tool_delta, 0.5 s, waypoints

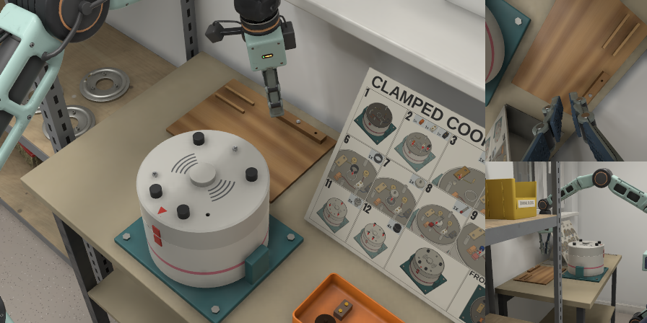R 42 903 930, 14 99 1, -11 1 99, 15. Base. Camera 1754, -1 75 66, 100 2 0

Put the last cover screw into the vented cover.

R455550578488494428500 B500500500
